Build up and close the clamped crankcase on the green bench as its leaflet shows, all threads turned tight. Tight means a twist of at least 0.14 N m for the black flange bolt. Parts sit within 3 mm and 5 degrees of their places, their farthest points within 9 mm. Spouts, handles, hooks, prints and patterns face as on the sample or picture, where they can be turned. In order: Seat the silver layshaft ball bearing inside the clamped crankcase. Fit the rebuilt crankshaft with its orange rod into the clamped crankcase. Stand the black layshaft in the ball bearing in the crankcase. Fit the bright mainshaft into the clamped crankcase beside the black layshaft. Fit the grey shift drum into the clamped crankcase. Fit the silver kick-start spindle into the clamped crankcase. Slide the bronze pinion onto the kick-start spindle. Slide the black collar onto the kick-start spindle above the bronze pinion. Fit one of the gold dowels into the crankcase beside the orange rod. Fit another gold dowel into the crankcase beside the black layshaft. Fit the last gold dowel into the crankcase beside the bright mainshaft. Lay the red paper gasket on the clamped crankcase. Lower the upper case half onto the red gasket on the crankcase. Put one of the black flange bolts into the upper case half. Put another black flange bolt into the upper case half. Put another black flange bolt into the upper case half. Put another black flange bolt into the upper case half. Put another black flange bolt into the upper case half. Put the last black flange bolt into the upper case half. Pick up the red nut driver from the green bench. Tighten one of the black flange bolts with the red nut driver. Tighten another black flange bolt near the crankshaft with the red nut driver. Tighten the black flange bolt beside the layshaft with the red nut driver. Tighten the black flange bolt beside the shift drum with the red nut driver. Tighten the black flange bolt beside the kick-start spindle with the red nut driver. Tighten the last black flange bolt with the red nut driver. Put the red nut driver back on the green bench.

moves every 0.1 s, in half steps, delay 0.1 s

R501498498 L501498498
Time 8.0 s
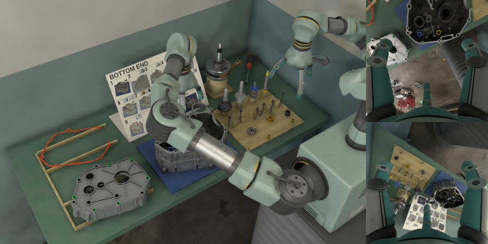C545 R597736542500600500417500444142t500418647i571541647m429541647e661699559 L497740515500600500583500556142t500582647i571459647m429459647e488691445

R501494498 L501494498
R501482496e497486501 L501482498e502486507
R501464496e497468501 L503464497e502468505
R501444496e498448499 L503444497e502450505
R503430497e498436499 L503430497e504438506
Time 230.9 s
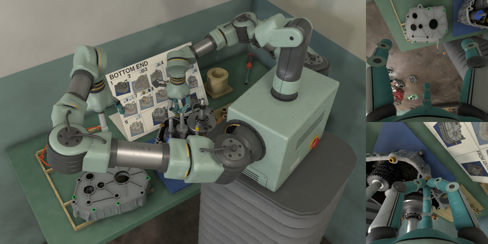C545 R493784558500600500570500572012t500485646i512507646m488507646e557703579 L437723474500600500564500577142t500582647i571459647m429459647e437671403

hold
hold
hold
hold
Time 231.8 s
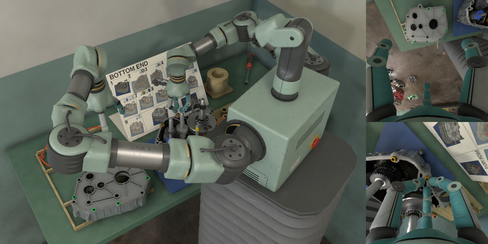C545 R493783558500600500570500572011t500487646i512507647m489506646e557703579 L437723474500600500564500577142t500582647i571459647m429459647e437671403

Rt500504500i496497500m504498500
Rt500504500i495498500m504498500
Rt500504500i495498500m504497500
Rt500504500i496498500m504497500
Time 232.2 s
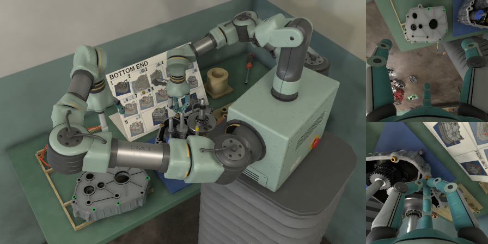C545 R493783558500600500570500572001t500492647i507504647m493504647e557703579 L437723474500600500564500577142t500582647i571459647m429459647e437671403

R503504499t500502499i496497498m504498498
R504514499t500504498i493496496m506497496
R504522499t500505498m506496496
R504520499
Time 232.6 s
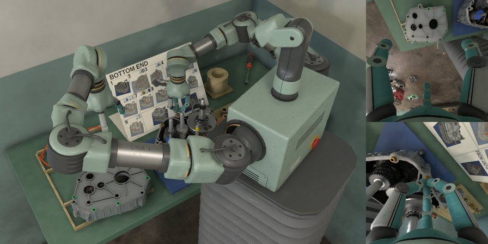C545 R493785558500600500570500572000t500492647i506503647m493504647e557703579 L437723474500600500564500577142t500582647i571459647m429459647e437671403

R503514499m506497497
R504510499
hold
hold
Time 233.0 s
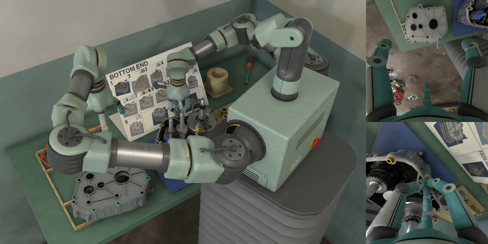C545 R493787558500600500570500572000t500493647i506503647m493504647e557705579 L437723474500600500564500577142t500582647i571459647m429459647e437671403

R504502501t500511493i484491490m516491490
Rt500519487i475486480m526485480
R502504501t500525482i468482471m532481471
R502506501
hold
R502508501
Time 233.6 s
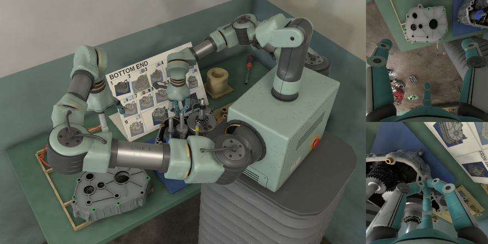C545 R493787558500600500570500572000t500495646i505503647m495503647e557705579 L437723474500600500564500577142t500582647i571459647m429459647e437671403

R502510501
hold
R502512501
hold
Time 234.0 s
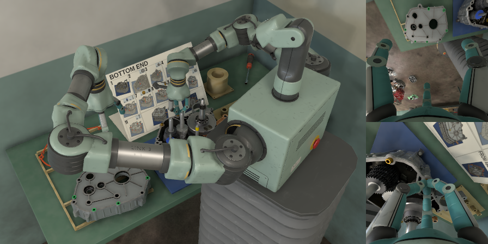C545 R493787558500600500570500572000t500495646i505503647m495503646e557705579 L437723473500600500564500577142t500582647i571459647m429459647e437671404

hold
R503504499
R501498498t500524483m531482472
R501490498t500516489i477487481m523486481
R501482498t500501497i494497494m506496494
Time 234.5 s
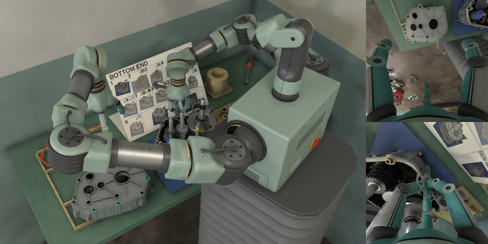C545 R493787558500600500570500572000t500495646i505503647m495504646e557705579 L437723474500600500564500577142t500582647i571459647m429459647e437671404

R501474498t500490501i508504500m493504500
R503472499t500490501i509506500m491505500
R505478498
Ri504503501
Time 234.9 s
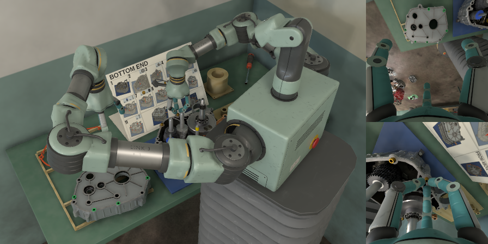C545 R493784558500600500570500572014t500484646i513507646m487507646e557703579 L437723474500600500564500577142t500582647i571459647m429459647e437671403

R504490499
hold
R502496501
hold
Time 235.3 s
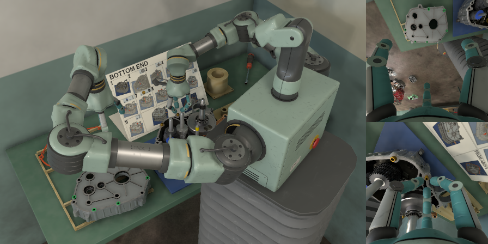C545 R493783558500600500570500572017t500483647i514508647m486508646e557702579 L437723474500600500564500577142t500582647i571459647m429459647e437671403

hold
R503486499
R506470500t500498500i502501500m499501500
R526448505
R548432513t500496500i504502500m496502500
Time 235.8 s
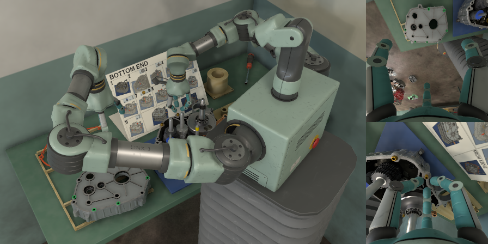C545 R494780558500600500570500572020t500482647i515509647m485509646e558700580 L437723474500600500564500577142t500582647i571459647m429459647e437671403

R573426520
R590428526t500496500i503502500m496502500
R598436529t500496500i503502500m497502500
R602442531t500496500i504502500m497502500
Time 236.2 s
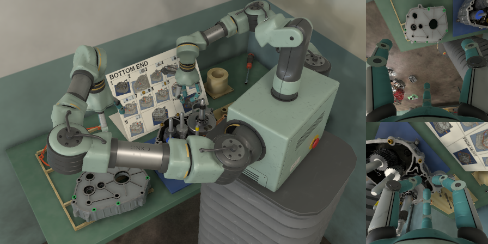C545 R506769562500600500570500572028t500477647i519511647m481511646e571693585 L437723474500600500564500577142t500582647i571459647m429459647e437671403

R604448529t500496500i504502500m496502500
R604450529t500497500i504502500m496502500
R604452529t500496500i504502500m496503500
R604452529t500496500i504502500m496502500
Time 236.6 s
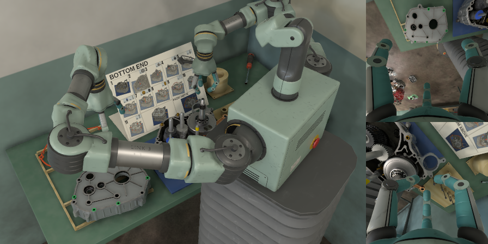C545 R520762566500600500570500572037t500473647i523513647m477513646e584689587 L437723474500600500564500577142t500582647i571459647m429459647e437671403

R607454528t500495500i504503500m496503500
R607456528i503502500
R609460529t500495500i504503500m496503500
R607462526i504502500m496502500
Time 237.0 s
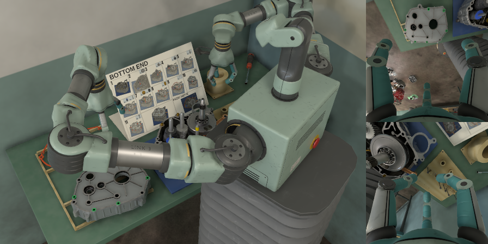C545 R536755571500600500570500572047t500468647i527516647m473516646e602685588 L437723474500600500564500577142t500582647i571459647m429459647e437671403

R606464526t500495500i505503500m495502500
R601464522
R583470517t500497500m497501500
R564476511
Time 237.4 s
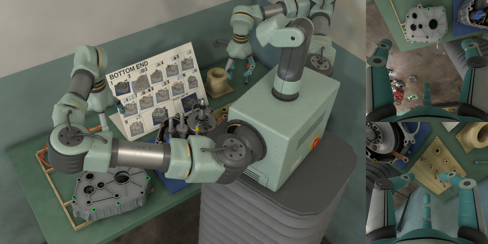C545 R552750576500600500570500572058t500463647i532519647m468518646e620684584 L437723474500600500564500577142t500582647i571459647m429459647e437671403

Rm499501500
R518492502
R506496500
hold
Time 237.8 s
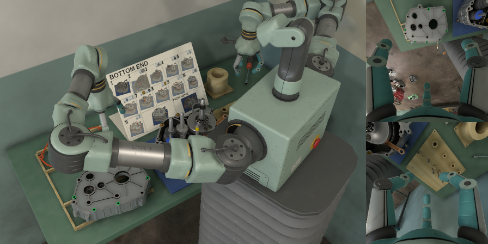C545 R558748577500600500570500572060t500462647i532519647m467519646e629685581 L437723474500600500564500577142t500582647i571459647m429459647e437671404

hold
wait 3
R499496496
hold
hold
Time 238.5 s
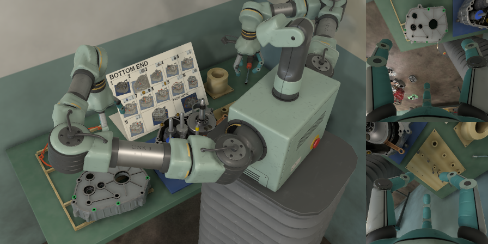C545 R558748577500600500570500572060t500462647i532519647m467519646e629685581 L437723474500600500564500577142t500582647i571459647m429459647e437671404

hold
hold
B500501498
B499502493
B499504485
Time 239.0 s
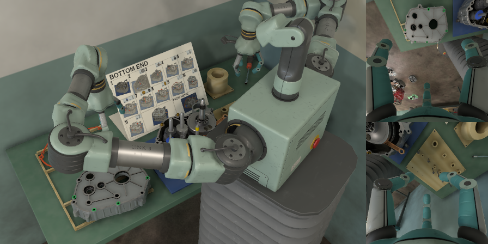C545 R559748577500600500570500572060t500462647i532519647m467519646e630685581 L437723474500600500565500576142t500582647i571459647m429459647e436671404

B498507477
B497510469
B496512461
B496514454
